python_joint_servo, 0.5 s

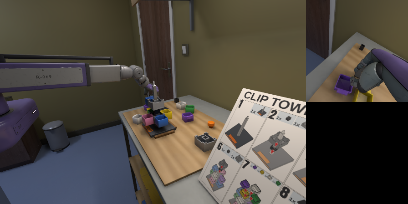R joints -15 82 123 8 -46 13, 727 226 86, -6 26 -97, 100 7 -4, 3, tips 15 32 122, 16 63 122, 6 36 86, -9 32 78, -18 32 70. Torso joints 702. Base. Camera 423 -634 395, 32 88 -34, 92 -37 -10
arm.servo_j([-0.256, 1.437, 0.123, 0.136, -0.796, 0.218])
arm.gripper.move(0.003)
arm.move_thumb(0.015, 0.032, 0.122)
arm.move_index(0.016, 0.063, 0.122)
arm.move_middle(0.006, 0.036, 0.086)
arm.move_ring(-0.009, 0.032, 0.078)
arm.move_little(-0.018, 0.032, 0.070)
torso.move(0.702)
base.move(0.000, 0.000, 0.000)

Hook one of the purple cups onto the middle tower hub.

arm.servo_j([-0.274, 1.402, 0.129, 0.125, -0.759, 0.236])
arm.move_index(0.016, 0.064, 0.122)
arm.move_little(-0.018, 0.032, 0.071)
